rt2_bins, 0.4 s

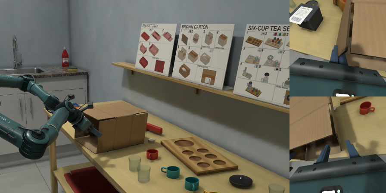R 569 -30 124, 69 31 -65, 25 -95 -18, 51. L 532 233 97, 69 35 -64, 28 -94 -21, 3. Base. Camera 286 -1507 616, 33 92 -21, 94 -33 1

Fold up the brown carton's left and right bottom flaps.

0 149 136 109 128 127 128 147 128 128 128 128 128 128 243 128 128 128
